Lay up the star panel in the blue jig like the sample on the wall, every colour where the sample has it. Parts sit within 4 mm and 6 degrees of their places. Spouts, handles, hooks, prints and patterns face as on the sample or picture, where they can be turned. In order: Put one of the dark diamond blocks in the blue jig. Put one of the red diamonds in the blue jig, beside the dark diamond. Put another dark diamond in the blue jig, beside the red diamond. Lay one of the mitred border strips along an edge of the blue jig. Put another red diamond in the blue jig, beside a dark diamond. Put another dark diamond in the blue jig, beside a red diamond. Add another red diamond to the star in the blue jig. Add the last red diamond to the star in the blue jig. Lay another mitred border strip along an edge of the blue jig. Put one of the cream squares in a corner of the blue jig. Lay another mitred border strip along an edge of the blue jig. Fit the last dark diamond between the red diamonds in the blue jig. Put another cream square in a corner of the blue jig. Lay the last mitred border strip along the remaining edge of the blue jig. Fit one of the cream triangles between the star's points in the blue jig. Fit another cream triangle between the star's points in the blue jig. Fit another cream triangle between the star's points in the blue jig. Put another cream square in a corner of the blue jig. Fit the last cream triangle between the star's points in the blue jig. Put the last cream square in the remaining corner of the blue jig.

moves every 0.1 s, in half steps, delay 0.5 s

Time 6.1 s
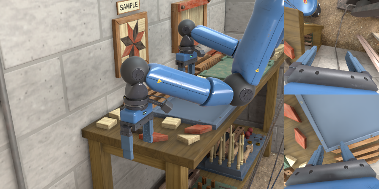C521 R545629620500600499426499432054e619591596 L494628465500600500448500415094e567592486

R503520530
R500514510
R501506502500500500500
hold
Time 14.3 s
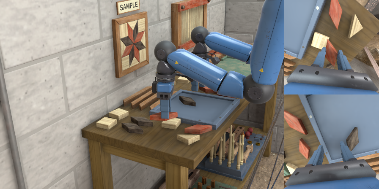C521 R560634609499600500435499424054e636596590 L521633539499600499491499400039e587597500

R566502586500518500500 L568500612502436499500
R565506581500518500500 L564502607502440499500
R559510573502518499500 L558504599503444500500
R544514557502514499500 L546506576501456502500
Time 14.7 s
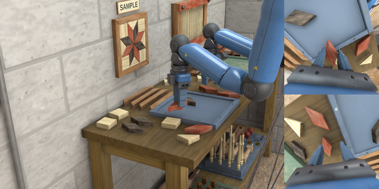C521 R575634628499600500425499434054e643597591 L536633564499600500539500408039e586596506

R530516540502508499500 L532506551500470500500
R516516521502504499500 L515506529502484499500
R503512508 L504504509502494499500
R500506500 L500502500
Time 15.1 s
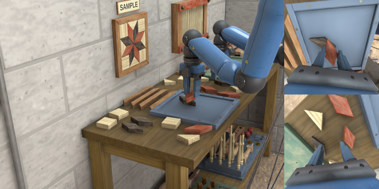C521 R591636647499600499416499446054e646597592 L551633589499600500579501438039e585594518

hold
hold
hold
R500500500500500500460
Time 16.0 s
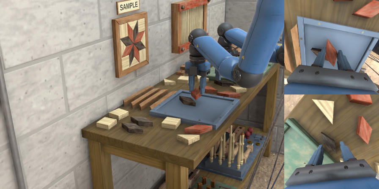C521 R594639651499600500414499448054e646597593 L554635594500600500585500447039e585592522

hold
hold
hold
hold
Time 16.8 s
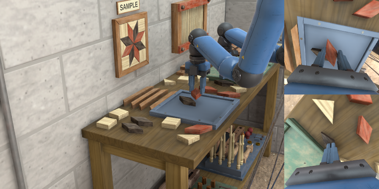C521 R593639651499600500414499448000e646597593 L554635594500600500585500447039e585592522

R500508500489500516500
R500508500493500513500
R500508500493500513500
R500508500493500510500
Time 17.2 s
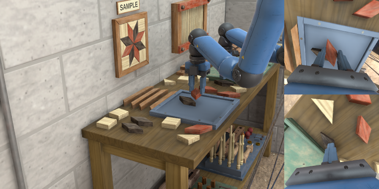C521 R593640651493600496415492449000e648597593 L554635594500600500585500447039e585592522

R499504496496500505500
R496502491
R494502489
R494502489
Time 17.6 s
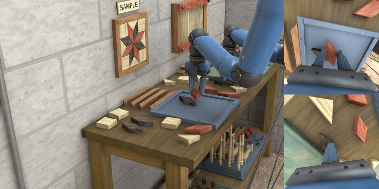C521 R593642651481598489416478449000e649597592 L554635594500600500585500447039e585592522

R494502489
R494502489
R494502489
R494502489
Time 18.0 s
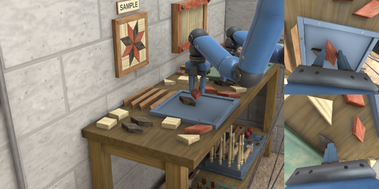C521 R593643650477597487417474450000e649597592 L554635594500600500585500447039e585592522

R494502489
R497500492500500497500
R499496496504500495500
R499490498505500494500
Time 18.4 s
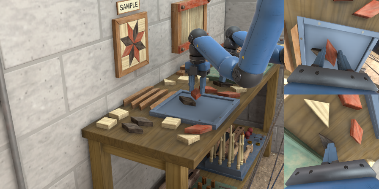C521 R591643648478597487417474450000e650597591 L554635594500600500585500447039e585592522

R499488498506500491500
R500490500504500492500
hold
hold
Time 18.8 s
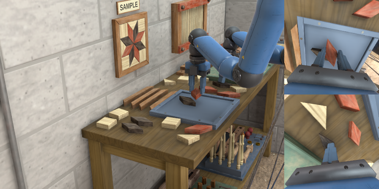C521 R590642646479597487417475450000e650597590 L554635594500600500585500447039e585592522

hold
R510494500507500490540
R517490499513498480540
R517490499513498480540
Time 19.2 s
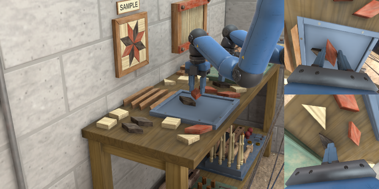C521 R590640646484598491416481449000e649597591 L554635594500600500585500447039e585592522

R513492500509498483540
R507494500507500490540
R503498500502500496540
R500500500500500500527
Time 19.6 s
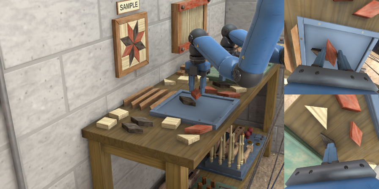C521 R592639646491600495415490448000e649597590 L554635594500600500585500447039e585592522

hold
hold
hold
R499502498 L501502502
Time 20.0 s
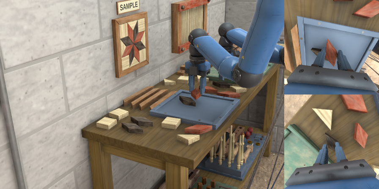C521 R594638646500600500415500447041e649597590 L554635594500600500585500447039e585592522

R498506497 L501504502
R495508494 L501506502500498500500
R495508494 L501506502
R498508497 L500508500
R499508498 L500510500
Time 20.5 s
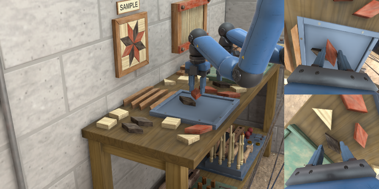C521 R594638646500600500415500447053e649597590 L554635594500600500585500447039e585592523

R500508500 L502510499
R500510500 L500510500
R500510500 L500510500
R500508500 L500510500
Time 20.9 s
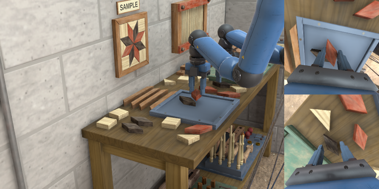C521 R593641645500600500415500447053e649597590 L554637595500600500585500448039e585592523

R500508500 L500510500
R500510500 L499510498
R500510500 L499510498
L500506500
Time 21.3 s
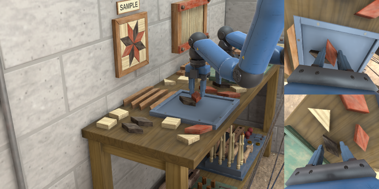C521 R593643645500600500415500447053e649597590 L554639595500600500585500448039e585592522

hold
hold
R502500499500500500482 L500500500500500500510
L500500500500500500508
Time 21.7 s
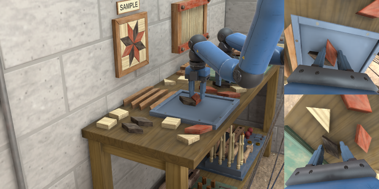C521 R593645645500600500415500447053e649597589 L554642595500600500585500448039e585592522

R500500500
hold
hold
hold
R500492500 L500496500
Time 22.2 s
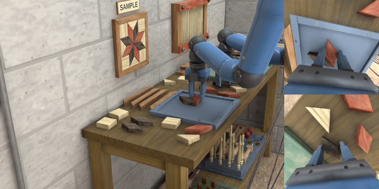C521 R593645645500600500415500447053e650598589 L554642595500600500585500448039e585592522

R500478500 L500486500
R498462497500498500500 L494476499
R495448486499492498500 L482470503
R483448465499478498500 L464470510
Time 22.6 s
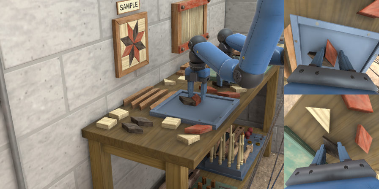C521 R593645645500600500415500447039e650597589 L554642595500600500585500448047e585592522

R465468434500458500500 L439480516
R452486408500442500500 L420490521
R445494391498432501500 L411496522
R438500383498426501500 L409498522
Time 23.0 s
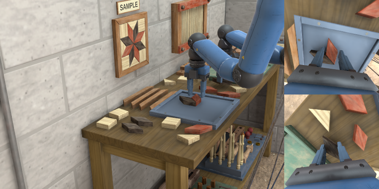C521 R592637644500600500416500445039e649597590 L552637595500600500585500448047e584592523

R439502381498426501500 L409498522
R440500382497426500500 L410500524
R442502388497430500500 L414504523
R449504403498438501500 L425508520
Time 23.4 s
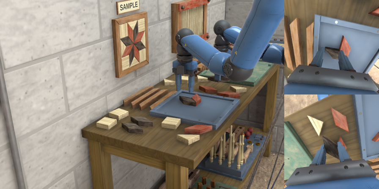C521 R583633625500600501445500416039e649598588 L536634600500600500585500448047e575587531

R461506426498454501500 L444512515
R475508451498470501500 L464514510
R489506476498484501500 L484510505
R497504492 L496506501
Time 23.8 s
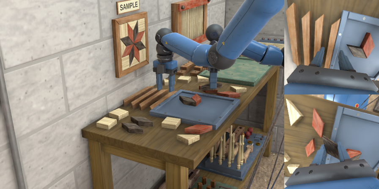C521 R570633600501600500497500400039e645597587 L516635605500600499585500448047e563577540

L500504500
R500500500500500500500
hold
hold
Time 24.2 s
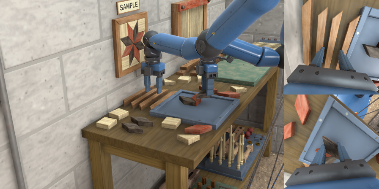C521 R563634588500600500523500403039e641597586 L507638607500600500585500448047e557571545

L502500499500502500488
R500504500 L502504499
R502508499500498500500 L500510500
R502510499 L500510500
R500510500 L500508500
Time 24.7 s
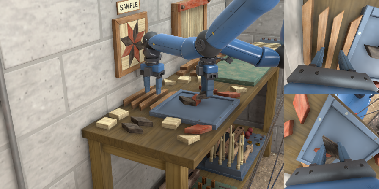C521 R563635588500600500523500403039e641597586 L507638607500600500585500448047e557571545

R500510500 L500510500
R500510500 L500510500
R500510500 L500508500
R500510500 L500506500
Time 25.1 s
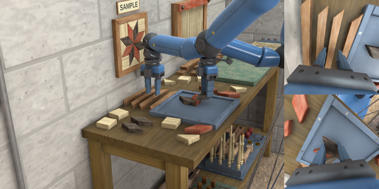C521 R563636588500600500524500403039e641597586 L507640607500600500585500447035e556570545

R500510500 L500508500
R500510500500502500500 L500510500
R500510500 L500510500
R500508500 L500508500
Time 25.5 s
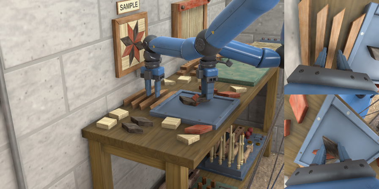C521 R563639588500600500524500403039e642597586 L507642607500600500585500447035e556570545

R500504500
hold
hold
hold
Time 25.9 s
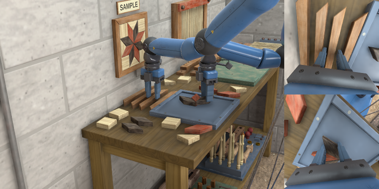C521 R563641588500600500523500403039e642597586 L507645607500600500585500447035e556569546

R500500500500500500515 L502500499500500500485
hold
hold
hold
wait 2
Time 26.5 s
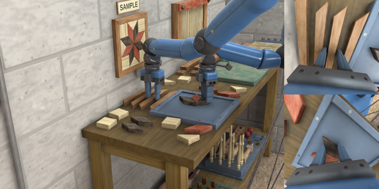C521 R563642588500600500523500403039e642597586 L507645607500600500585500447035e556569546

R500496500 L500494500
R500486500 L500480500
R503476500500502500500 L502462499
R509470506500506500500 L506448491500508500500
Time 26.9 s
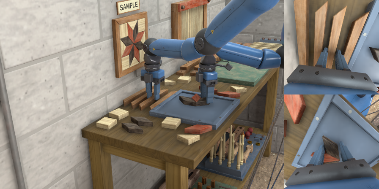C521 R563642588500600500523500403054e642597586 L507645607500600500585500447024e556569546

R517470512500514500500 L515448476500520500500
R531478521500524500500 L528464454500540500500
R543488530500532500500 L540484434500558500500
R548496534500536500500 L546496422499570498500
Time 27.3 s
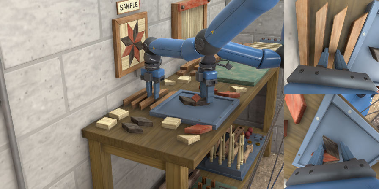C521 R563640588500600500523500403054e642597586 L507642607500600500585500447023e557571545

R550500535502538499500 L550500417499574498500
R549500538502538499500 L550502414499576498500
R548500536500538500500 L550502414497578500500
R550500535500538500500 L550502414497578500500
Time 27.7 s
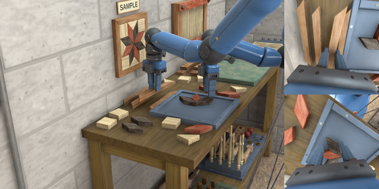C521 R568635592500600499509499400054e647597587 L511633600499600501571501429023e563581535

R550502535502536499500 L550502417499576498500
R547504535502536499500 L548504421500572500500
R540508530500532500500 L542506427500564500500
R530514523500524500500 L531506446499550498500
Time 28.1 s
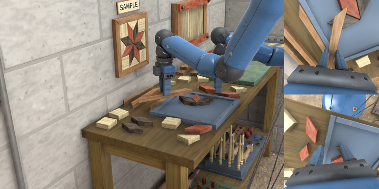C521 R580634601500600499476499403054e656598585 L523633579499600501515501401023e575591520

R519514515502514499500 L519506465499532498500
R510512510502508499500 L509506483498516501500
R504510505 L504506495
hold
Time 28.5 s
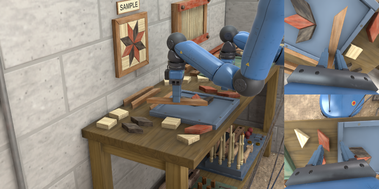C521 R590635608500600499453499411054e663597582 L533633563499600501467501406023e586596505

hold
hold
hold
hold
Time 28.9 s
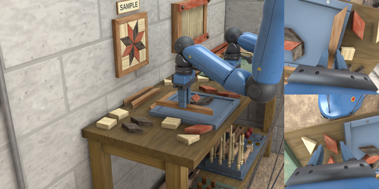C521 R593638611500600500445500417054e666597581 L536634557499600500447500415023e590597501

R500504500 L500502500
R499508498500498500500 L500506500
R500510497 L500510500
R502510499 L500510500
R500508500 L500510500
R500508500 L500510500
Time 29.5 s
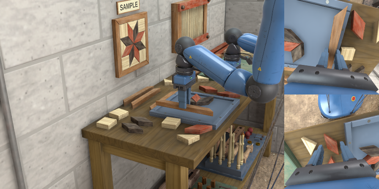C521 R593639611500600500445500417054e666597581 L536635557499600500448500415023e590597501

R500510500 L500510500
R500510500 L502510499
R500508500 L502512499
R500508500 L500512500
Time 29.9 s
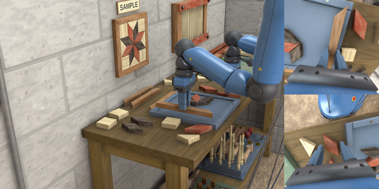C521 R593641611500600500445500416054e666596581 L536637557499600500448500415023e590597501

R500510500 L500510500
R500510500 L500508500
hold
L500502500
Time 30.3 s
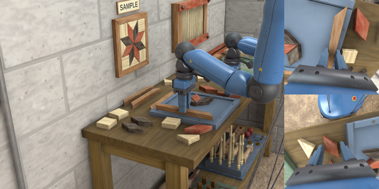C521 R593643611500600500445500416054e667596580 L536640557499600500448500415023e591597500

L500500500
R500500500
R500500500500500500481 L500498500500500500529
hold
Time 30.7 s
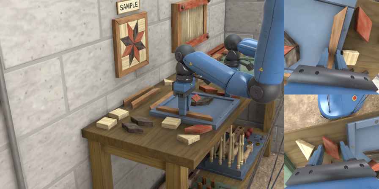C521 R593645611500600500445500416054e667596580 L536642557499600500448500415023e591597500

hold
L500500500
hold
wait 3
R500498500 L500498500
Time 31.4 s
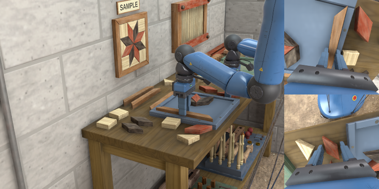C521 R593645611500600500445500416039e667596580 L536642557499600500448500415033e591597500

R500484500 L500490500
R500468500 L497480500500502500500
R494454492 L488472497499504498500
R487446483 L472468493500508500500
R467458460500498500500 L445476487500516500500
